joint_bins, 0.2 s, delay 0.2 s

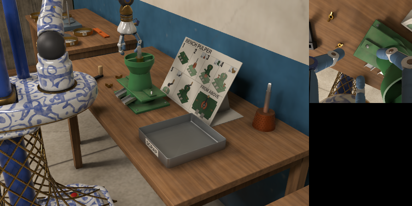R joints -77 41 -65 107 45 62 76, 440 221 992, -1 4 -100, 12 -99 -4, 64, tips 0 -40 146, 35 20 146, -35 20 146. Torso joints 572. Base. Camera -77 -1374 1564, 34 82 -46, 92 -39 -1

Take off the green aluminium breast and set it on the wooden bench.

133 116 116 131 113 131 119 116 128 128 128 128 128 128 128 128 128 128 128 128 128
